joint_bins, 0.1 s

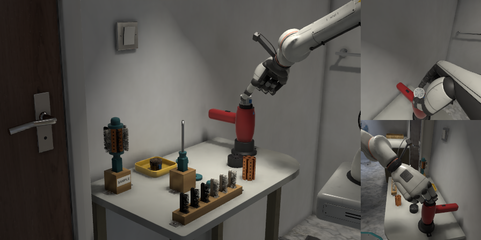R joints 12 -19 139 128 -29 -47, 542 -161 224, 58 11 -81, 21 -98 2, 18, tips 22 39 176, 21 93 178, 9 64 89, -14 60 80, -31 59 72. Torso joints 402. Camera -81 1274 546, 52 -82 -26, -85 -53 0

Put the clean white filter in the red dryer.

128 129 128 127 128 129 5 128 128 128 128 128 128 128 128 128 128 128 128 128 128 128 128
